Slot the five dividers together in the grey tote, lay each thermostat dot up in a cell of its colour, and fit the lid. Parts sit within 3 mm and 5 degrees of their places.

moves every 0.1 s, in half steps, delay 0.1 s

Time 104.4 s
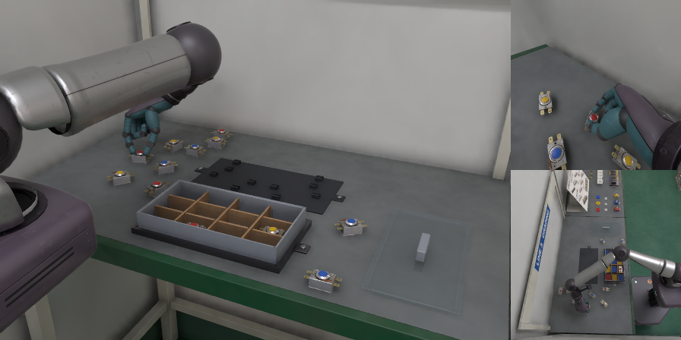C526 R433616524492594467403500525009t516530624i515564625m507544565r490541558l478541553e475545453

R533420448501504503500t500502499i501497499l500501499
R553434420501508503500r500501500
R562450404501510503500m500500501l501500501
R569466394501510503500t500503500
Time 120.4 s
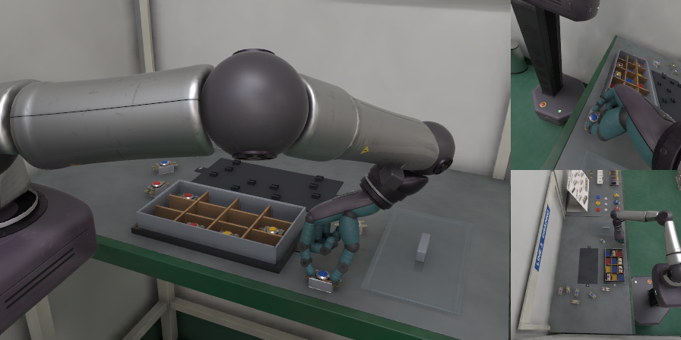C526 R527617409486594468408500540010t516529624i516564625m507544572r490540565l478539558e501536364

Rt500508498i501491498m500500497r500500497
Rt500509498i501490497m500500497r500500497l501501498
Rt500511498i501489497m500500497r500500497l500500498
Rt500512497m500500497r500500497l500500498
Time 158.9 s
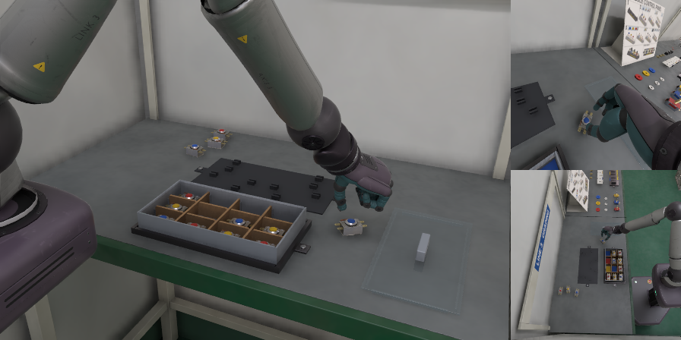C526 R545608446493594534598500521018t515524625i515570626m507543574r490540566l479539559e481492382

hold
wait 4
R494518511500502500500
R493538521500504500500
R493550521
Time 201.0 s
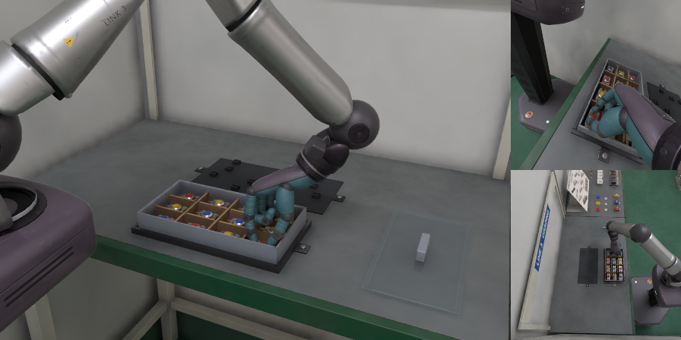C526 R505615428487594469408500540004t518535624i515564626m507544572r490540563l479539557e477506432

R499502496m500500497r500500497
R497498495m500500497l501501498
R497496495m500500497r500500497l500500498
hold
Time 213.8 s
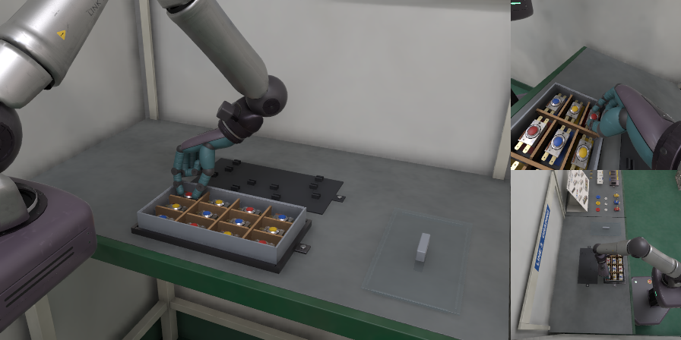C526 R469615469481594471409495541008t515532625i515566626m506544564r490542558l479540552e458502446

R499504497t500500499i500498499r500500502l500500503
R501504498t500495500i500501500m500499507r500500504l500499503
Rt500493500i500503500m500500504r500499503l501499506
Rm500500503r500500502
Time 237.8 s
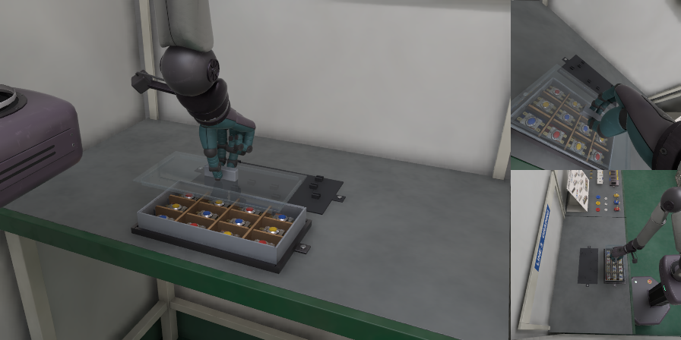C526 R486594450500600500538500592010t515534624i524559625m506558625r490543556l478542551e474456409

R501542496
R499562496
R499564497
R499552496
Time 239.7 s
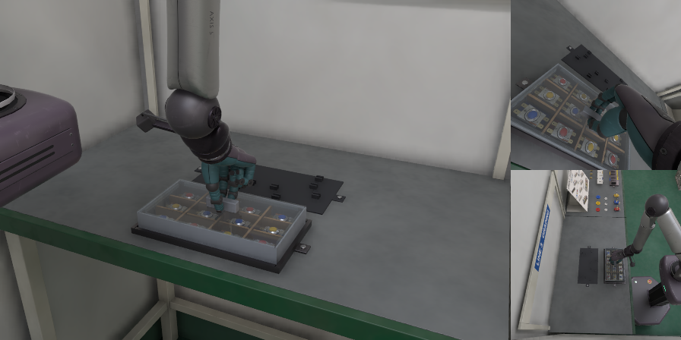C526 R487609449500600500538500592009t515534624i524559625m507558625r490543556l478542551e484470418

Rt500499500i500501500m500501500
Rt500497500i500503500m500503500
Rt500495500i500505500m500505500
Rt500491500i500510500m500511500r500500503l501498502
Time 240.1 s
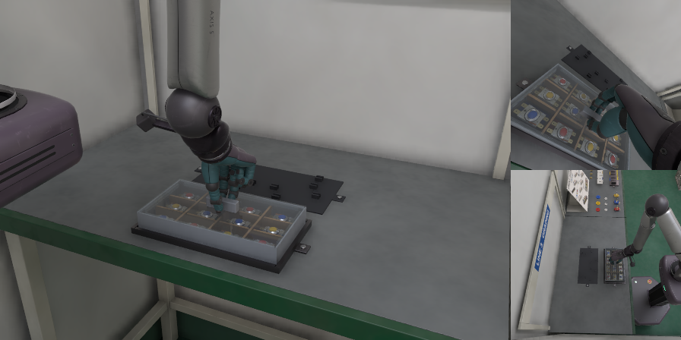C526 R487609449500600500538500592014t515532624i524561625m506561625r490543556l478542551e484470418

Rt500490500i500508500m500508500r500499504l500499503
Rt500492500r500498507l501498506
Rt500497500i500501500r500499504
Rt500502500r500500503l500500503
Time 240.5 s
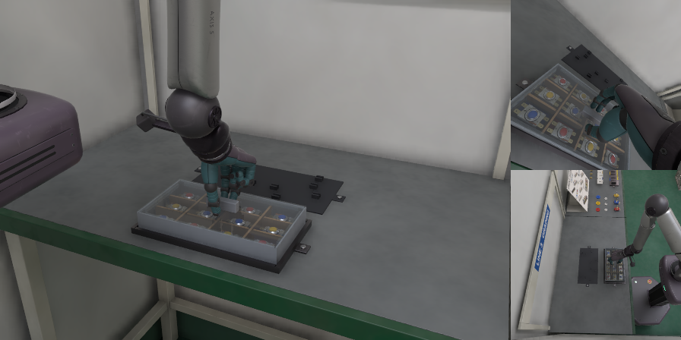C526 R487609449500600500538500592033t515522624i524570625m506569625r490541562l479540556e484470418

R498496499r500500502l500500502
R498476499r500500502
R498448499r500500502
R499412497l501500501
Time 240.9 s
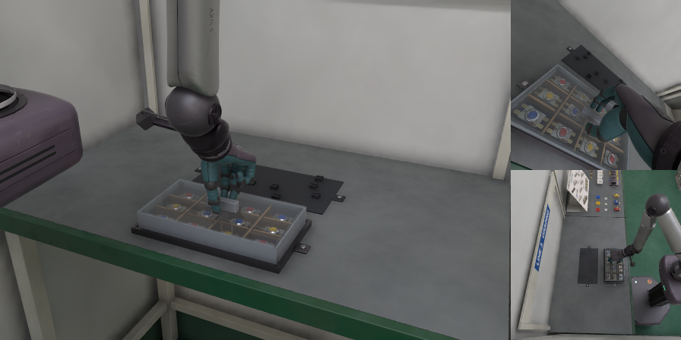C526 R487608449500600500538500592031t516524624i524569625m506569625r490541564l478539559e484470417

R499386497r500499501
R499374497r500499501
R499380497
R499414497
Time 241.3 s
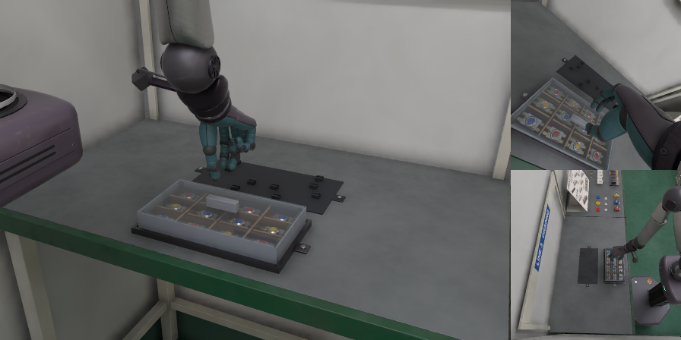C526 R487588449500600501538499592030t515524624i524569625m506569625r490540566l479539559e470451405

hold
R499482497
hold
hold
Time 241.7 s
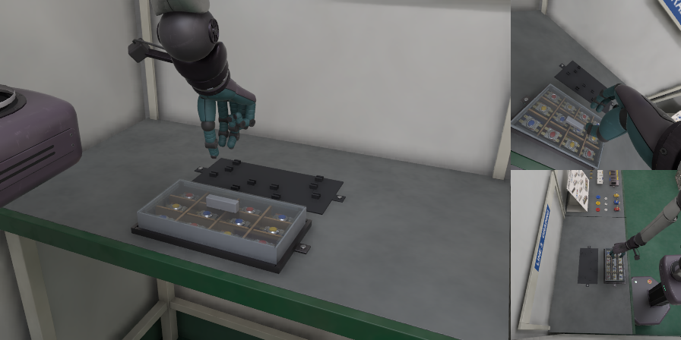C526 R487582449500600500538500592030t515524624i524569625m506569625r490540566l479539559e465446400

hold
hold
hold
hold
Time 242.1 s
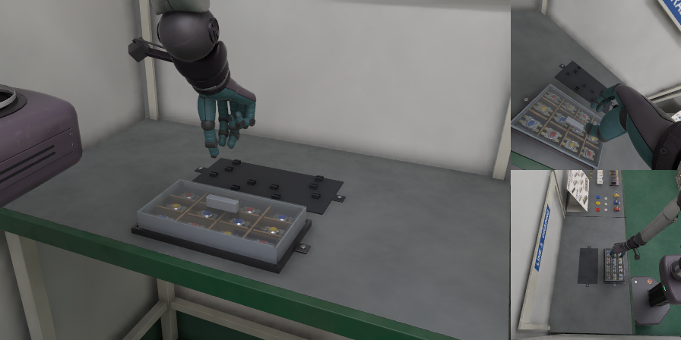C526 R487582449500600500538500592030t515524624i524569625m506569625r490540566l479539559e465446400

hold
hold
hold
hold
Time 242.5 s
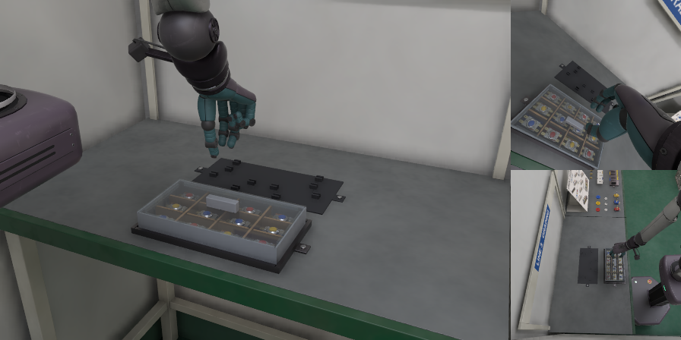C526 R487582449500600500538500592030t515524624i524569625m506569625r490540566l479539559e465446400

done
